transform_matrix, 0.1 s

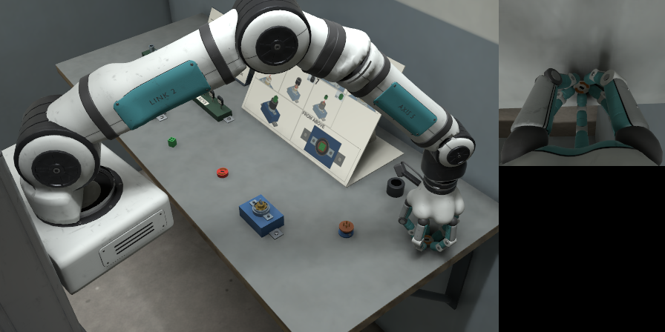R 593 -351 15, 0 0 -100, 42 -91 0, 23, tips 0 -20 146, 18 -6 146, 12 16 147, -12 16 147, -19 -6 146. Base. Camera -159 -692 891, 49 58 -65, 72 -69 -6
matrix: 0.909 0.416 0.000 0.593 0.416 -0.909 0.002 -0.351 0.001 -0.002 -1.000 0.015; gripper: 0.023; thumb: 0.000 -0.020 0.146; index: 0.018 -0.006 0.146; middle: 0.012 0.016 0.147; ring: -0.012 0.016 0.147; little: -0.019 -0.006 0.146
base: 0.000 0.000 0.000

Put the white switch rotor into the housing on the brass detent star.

matrix: 0.909 0.416 0.000 0.593 0.416 -0.909 0.003 -0.351 0.001 -0.002 -1.000 0.015; gripper: 0.008; thumb: 0.000 -0.011 0.142; index: 0.006 -0.002 0.140; middle: 0.004 0.005 0.140; ring: -0.004 0.006 0.140; little: -0.008 -0.002 0.140
